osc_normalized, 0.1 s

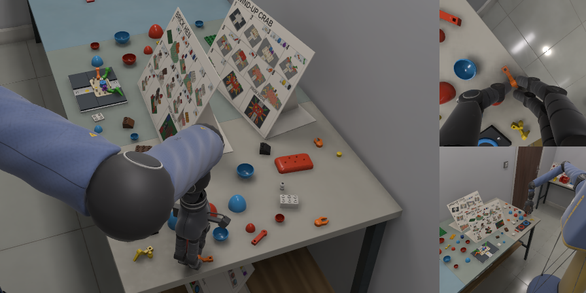R 475 -597 829, 0 0 -100, -93 -37 0, 3, tips 0 -13 175, 15 15 178, -15 11 177. Base. Camera -178 -1279 1999, 55 51 -66, 69 -73 1

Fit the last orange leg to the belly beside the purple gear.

[0.000, 0.000, 0.000, 0.000, 0.000, 0.000, 1.00, 0.000, 0.000, 0.000, 0.000, 0.000, 0.000, 0.000, 0.000, 0.000, 0.000, 0.000, 0.000]
